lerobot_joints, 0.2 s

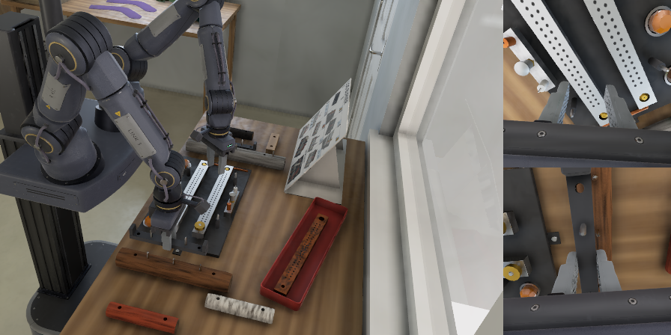R joints 2 30 -12 118 -27 31 10, 390 -279 94, 0 0 -100, 0 -100 0, 22. L joints -9 46 15 110 -47 42 -66, 412 65 95, 1 -1 -100, -81 58 -1, 43. Torso joints 576. Base. Camera 686 -1027 910, -12 80 -58, 97 21 9
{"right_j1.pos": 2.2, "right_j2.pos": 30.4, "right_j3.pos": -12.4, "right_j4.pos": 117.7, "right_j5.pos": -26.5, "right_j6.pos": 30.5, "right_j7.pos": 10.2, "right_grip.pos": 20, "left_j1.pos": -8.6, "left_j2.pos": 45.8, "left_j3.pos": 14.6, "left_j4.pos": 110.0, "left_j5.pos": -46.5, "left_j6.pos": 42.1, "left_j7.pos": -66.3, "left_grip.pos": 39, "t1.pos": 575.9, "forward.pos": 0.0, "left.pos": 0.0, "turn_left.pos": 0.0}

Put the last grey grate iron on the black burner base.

{"right_j1.pos": -5.3, "right_j2.pos": 31.5, "right_j3.pos": -12.7, "right_j4.pos": 119.2, "right_j5.pos": -26.4, "right_j6.pos": 30.6, "right_j7.pos": 17.5, "right_grip.pos": 0, "left_j1.pos": -5.5, "left_j2.pos": 39.8, "left_j3.pos": 7.4, "left_j4.pos": 114.4, "left_j5.pos": -42.1, "left_j6.pos": 38.1, "left_j7.pos": -49.9, "left_grip.pos": 39, "t1.pos": 576.1, "forward.pos": -0.1, "left.pos": 0.0, "turn_left.pos": 0.0}
